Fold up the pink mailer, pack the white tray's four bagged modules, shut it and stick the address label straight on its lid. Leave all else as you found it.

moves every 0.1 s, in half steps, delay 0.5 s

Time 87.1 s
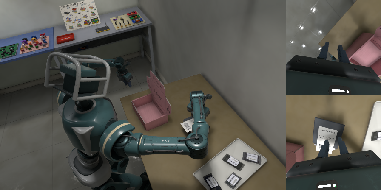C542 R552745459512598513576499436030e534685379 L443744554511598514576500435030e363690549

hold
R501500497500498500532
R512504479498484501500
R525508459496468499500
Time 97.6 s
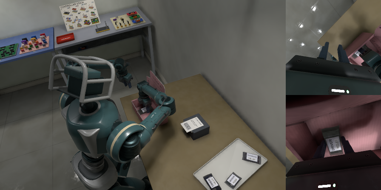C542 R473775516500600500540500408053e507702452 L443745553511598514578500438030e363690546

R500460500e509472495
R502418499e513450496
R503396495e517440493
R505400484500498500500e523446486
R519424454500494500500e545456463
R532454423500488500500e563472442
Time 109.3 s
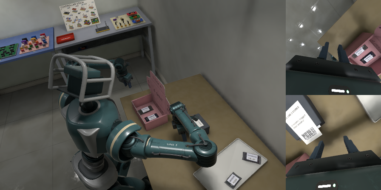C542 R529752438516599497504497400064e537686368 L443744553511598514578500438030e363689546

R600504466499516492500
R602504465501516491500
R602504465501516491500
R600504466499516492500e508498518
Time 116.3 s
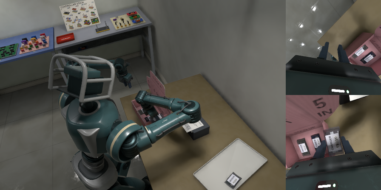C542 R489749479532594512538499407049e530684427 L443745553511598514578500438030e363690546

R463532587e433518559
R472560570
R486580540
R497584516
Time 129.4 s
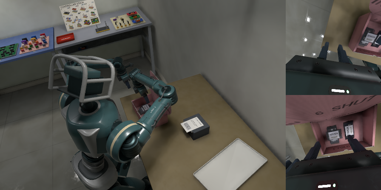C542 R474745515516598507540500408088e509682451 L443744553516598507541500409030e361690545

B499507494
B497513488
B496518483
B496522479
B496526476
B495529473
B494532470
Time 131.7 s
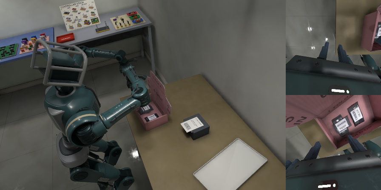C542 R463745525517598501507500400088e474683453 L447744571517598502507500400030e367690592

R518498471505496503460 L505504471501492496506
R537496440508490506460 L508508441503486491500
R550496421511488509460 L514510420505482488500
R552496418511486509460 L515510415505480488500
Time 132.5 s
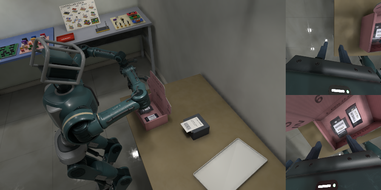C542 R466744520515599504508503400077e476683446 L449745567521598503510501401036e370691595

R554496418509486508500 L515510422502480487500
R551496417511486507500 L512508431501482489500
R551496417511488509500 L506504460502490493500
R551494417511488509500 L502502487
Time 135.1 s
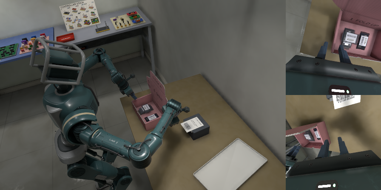C542 R505741457485593534537538415030e473692375 L456750529537591517540500408036e399695585

R509508567514500506500
R482506562
R473504548e505498517 L499500498
R483502524 L500508500
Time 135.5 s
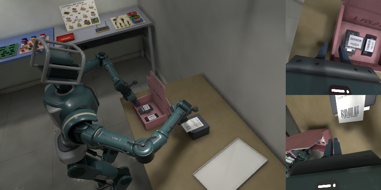C542 R518741463480587545535550421001e477694382 L461765530544588519540500409036e400703583

R491500505501502497500 L500514500
R482500491506508492500
R463502482507512483500 L500516500
R442502476510518478500
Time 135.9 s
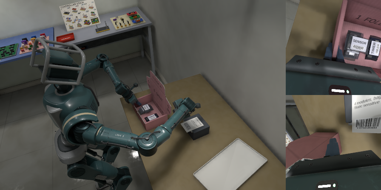C542 R519743476476582552533557425000e480698392 L462770531546587520540500409009e401706583

R428502479511520475500
R427500496512520473500
R433498515513518475500
R455498516508510485500
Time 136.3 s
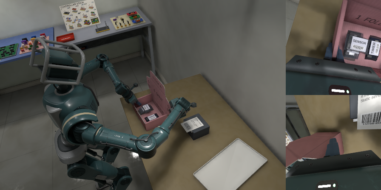C542 R514743477482582555533557425000e479697389 L462770531546587520540500409009e401706583

R482498508
hold
R499500503501498502500
hold
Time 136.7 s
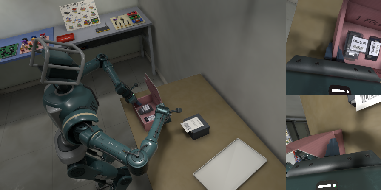C542 R499743474511577563533557425000e469697369 L462770530547586519538499408009e400706583

hold
R494500508501504497500
R484502516503510491500
R476502522505512488500
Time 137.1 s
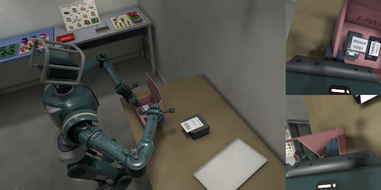C542 R497743475513576564533557425000e469697368 L462770530547586519539499408009e400706583

R474502523506514487500
R482502537507516483500e516512524
R495502556510518478500
R511500566507514481500
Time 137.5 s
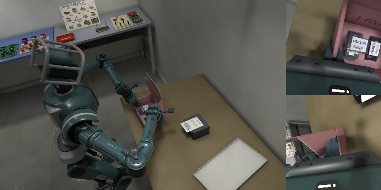C542 R496743476516575564532557425000e469697368 L462770530547586519539499408009e400706583

R524500564504506492500
R532502555
R537502543
R533502531
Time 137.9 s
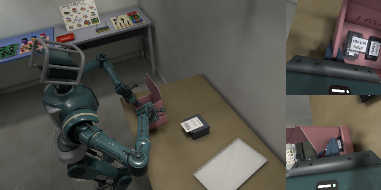C542 R492743482533569565531557424000e470699371 L462770531546586519539500408009e400706583

R528500523
R519500513
hold
R492502488495500497500e499490490
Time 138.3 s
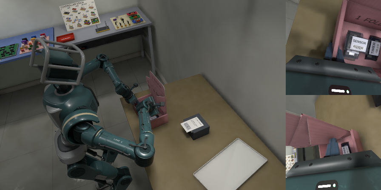C542 R497743495540565565531558424000e477703385 L462770531546586521541500409009e401706582

R473502469490500495500e495488483
R462500460486500494500e493488479
R459500458484500495500e494488481
R472500471489500497500
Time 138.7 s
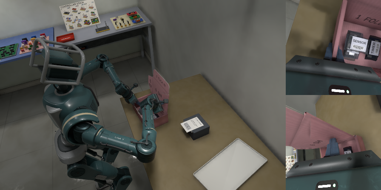C542 R501743498539565565531558424000e478703388 L462770531546586521541500409009e401706582

R488502489
hold
R501502502500500500500
hold
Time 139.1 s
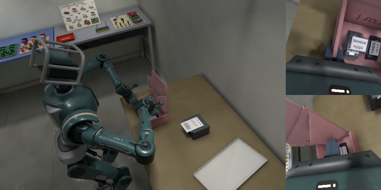C542 R494742491542569559533549419000e477700384 L462770531546586521541500409009e401706582

R500502500500500500536 L498516501501502502521
R491506490490498501500
R476514476473496502500 L498514501
R464516467465496503500 L490478495
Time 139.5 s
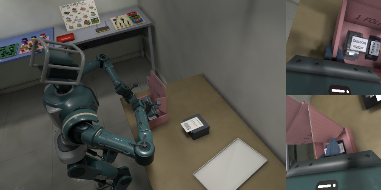C542 R492742489543570558533547418000e477700383 L462770531546586521541500409009e401706582

R461518464463496503500 L471442488
R461518464463496503500 L460422486494500502500
R463520463465496503500 L458420486486502509500e476454522
R463520463465496503500e510484532 L474430510478504516500
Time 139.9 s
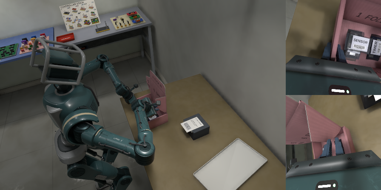C542 R490744486542575552534540415022e477699384 L462772531545587520541500409027e401707582

R463518463463498503500e513480540 L496444539473506519500
R473514475473498502500 L516458562467506521500
L525466572466508519500
R499502496 L528468575466508517500
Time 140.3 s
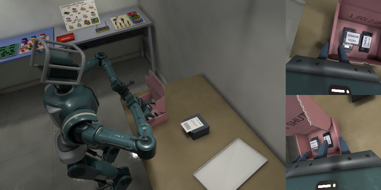C542 R483747480539586534536520409036e479696388 L456759528545588517540498408030e399703584

L528472575466508519500
L528474575468508519500
L528474573470508518500
L518480551478506511500
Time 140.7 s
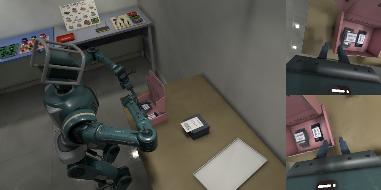C542 R476750473537591516538500407036e481693394 L456747540531595493537482409030e383694592

L507492521491502505500
hold
hold
L502500499500500500500
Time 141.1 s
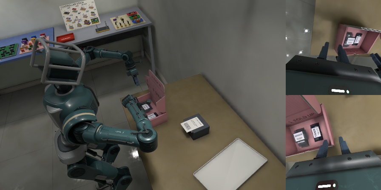C542 R476750473537591516538501407036e481693394 L461742555519594472535467412030e380694593

hold
R504506505499500498500 L508500504497500499470
R512526517501498496500 L529502518491498497500
R521548525502496493500 L551504534483494493500
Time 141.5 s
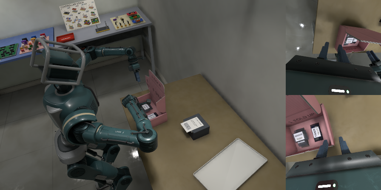C542 R476750473537591516538501407036e481693394 L462740560514593465535463414030e382694593

R526564521503494491500 L568506543478494490500e538508486
R526568515505494490500 L569506533480494490500e543508482
R525566511506496492500 L559506494484494490500
R519554507504496492464 L544508459487496494500
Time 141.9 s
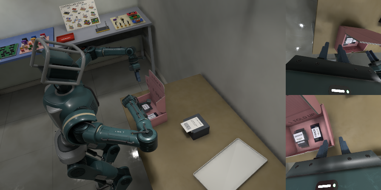C542 R477751474538591516538500407036e481693395 L464740560515592464535461415025e382694592

R509530503 L526506450
L514504458
L505502475
R500500500
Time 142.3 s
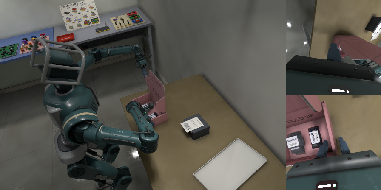C542 R483767478544588520542500409036e481702398 L479741567523584450535445424000e392697589

R500508500 L498500501
R500514500 L493500498501498497500
L476502491505492490500
L458504482509486482500
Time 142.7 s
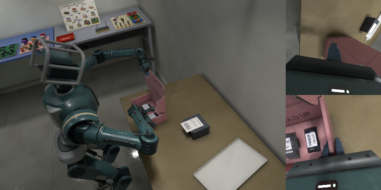C542 R484770479545587522543500410011e481704398 L483742558525582448535443426000e395699587

L442504470512482477500
L438504457511480475500
L449504447511478475500
L470504438513480475500
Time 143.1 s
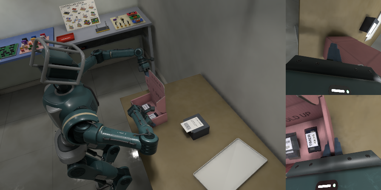C542 R484770479545587521543500410009e481704398 L482742557527582449535443426000e394699587

L496502434512480473500
L517502436512480473500
L536502442512480473500
L551500454511482475500
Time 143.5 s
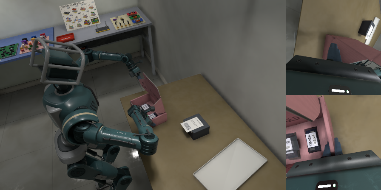C542 R484770479545586523544500410009e481704397 L469743549551579465536443426000e372699595

L561500468e565520479
L565502479501498497500e561506481
L561502493e551500482
L552504500500500500500e538498486
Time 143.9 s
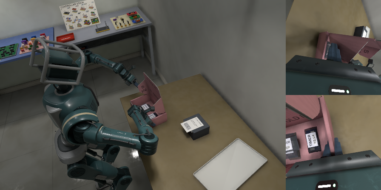C542 R484770479545586522544500410009e481704397 L470742537568570479535443426000e373700594

L541502504e526498490
L528500504
L516500505
L499502504503500501500
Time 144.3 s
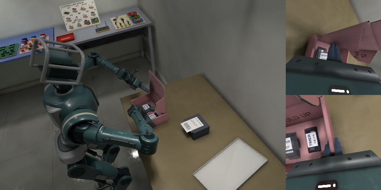C542 R484770479546586521542500409009e481705398 L483742531575565486535443426000e388705589

L473502502508500504500
L450500501513500506500
L441498500515500508500
L448500502514500506500
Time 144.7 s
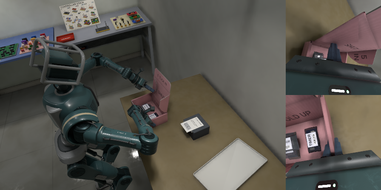C542 R484770479546586521542500409009e481705398 L489742532575564485535442426000e391705588

L471500501
hold
hold
hold
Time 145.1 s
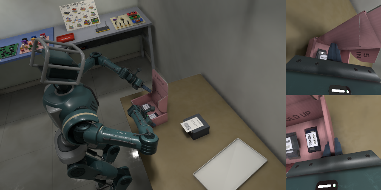C542 R484770479546586521542500409009e481705398 L480742532572568491537450422000e388703590

hold
L504502499
hold
L504502499
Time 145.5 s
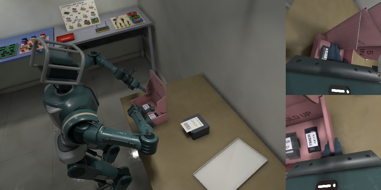C542 R484770479546586521542500409009e481705398 L476742532572569493538453420000e386703590

hold
hold
L485496492512512505540
L467490483521524508540
L462488481525528507540
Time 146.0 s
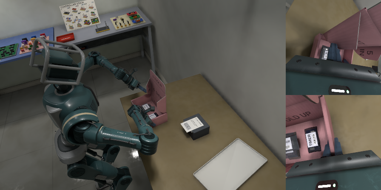C542 R484770479546586521542500409009e481705398 L477742532572569493538453420000e387703590

L462488481525528507540
L464484480526528509540e507468502
L466480479526528509540e512466498
L478468484525528507536e517458495
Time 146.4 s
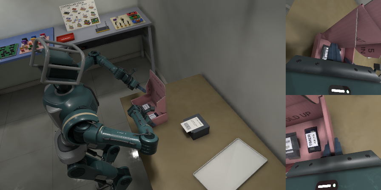C542 R484770479546586521542500409009e481705398 L475741531570571493534458416003e387702590

Re499508496 L493454490525528507500e520454491
L506446494526528509500
L514442498526528509500
L519442500526528509500
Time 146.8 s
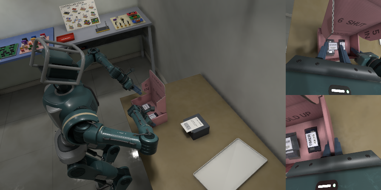C542 R484770479546586521543500409009e481705398 L466737525564577493514480403043e389694590

L521442500525528507500
L520442498525528507500
L520442496525528507500
L520444496525528507500
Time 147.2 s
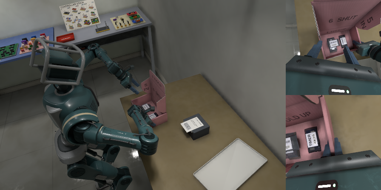C542 R484770479546586521543500409009e481705398 L466726524558581496494499400070e393684588

L522446497525528507500e521454474
L532452500525526507500
L542460506526526509500
L551476509526528509500
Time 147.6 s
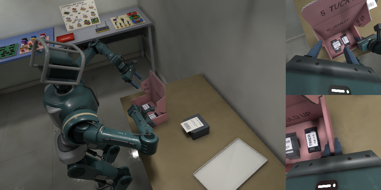C542 R484770479546586521543500409009e481705398 L469715523554584500476515404070e397678585

L556486510525528507500
L556494511525528507500
L556494511525528507500
L556496511525528507500
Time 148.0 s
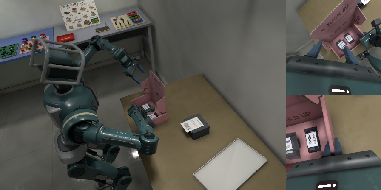C542 R484770479546586521543500409009e481705398 L475703523550586506456531416070e403668579

L554500510525528505500
L546516506525528505500
L537534503523526507500e520504477
L521566502514516504500e514518491
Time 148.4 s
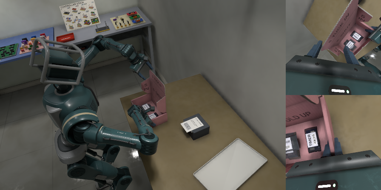C542 R484770479546586521542500409009e481705398 L486700525546588513438542434070e410665572

L506588500506506500500
L498588501
L497570499
L497540499
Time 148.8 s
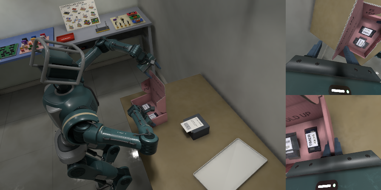C542 R484770479546586521542500409009e481705398 L497703527545587520423549460070e417665564

hold
hold
hold
hold
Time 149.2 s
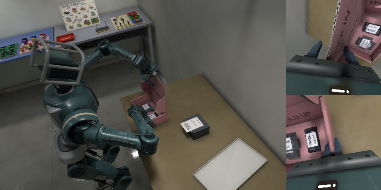C542 R484770479546586521543500409009e481705398 L498721527545586522422550464070e419673565

hold
L503500501
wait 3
L495496497502500493485
L487492494506500486470
L488490495508500485500
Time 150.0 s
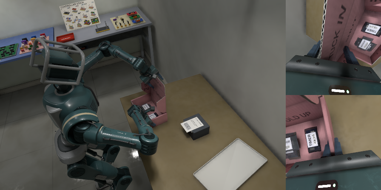C542 R484770479546586521543500409009e481705398 L498722527545586522422550463070e419673566

L493494498510500484468
L495496497510500480500
L493496498511500475490
L494500500512500473490
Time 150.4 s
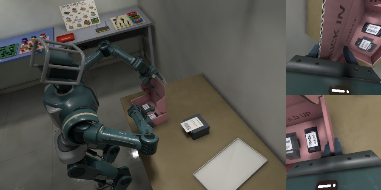C542 R484770479546586521543500410009e481705398 L497721526549584523424554464062e418673566

L496504499511500475490e498496501
L498504501507500483490
L503502501503500495505
L508500506495498512500
